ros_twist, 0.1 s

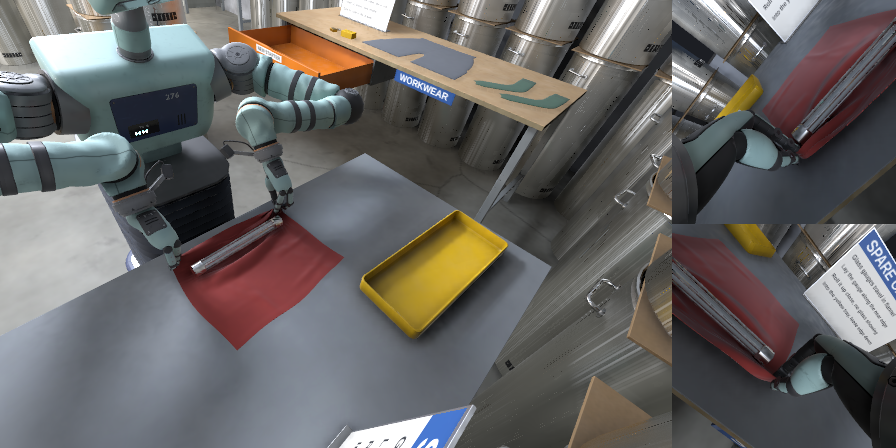R 478 -144 37, 0 0 -100, 100 1 0, 0, tips 11 32 105, 14 42 105, 4 41 105. L 471 109 32, 0 0 -100, -100 -1 0, 0, tips 14 -33 105, 22 -40 105, 3 -38 104. Base. Camera 928 -228 550, -45 55 -70, 69 72 12

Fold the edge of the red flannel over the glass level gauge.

right_twist: {linear: {x: 0.000, y: 0.000, z: 0.000}, angular: {x: 0.00, y: 0.00, z: 0.00}}
right_gripper: {position: 0.000}
right_thumb: {thumb_x: 0.000, thumb_y: 0.000, thumb_z: 0.000}
right_index: {index_x: 0.000, index_y: 0.000, index_z: 0.000}
right_middle: {middle_x: 0.000, middle_y: 0.000, middle_z: 0.000}
left_twist: {linear: {x: 0.001, y: 0.001, z: 0.006}, angular: {x: 0.00, y: 0.00, z: 0.00}}
left_gripper: {position: 0.000}
left_thumb: {thumb_x: 0.000, thumb_y: 0.000, thumb_z: 0.000}
left_index: {index_x: 0.000, index_y: 0.000, index_z: 0.000}
left_middle: {middle_x: 0.000, middle_y: 0.000, middle_z: 0.000}
cmd_vel: {linear: {x: 0.000, y: 0.000}, angular: {z: 0.00}}
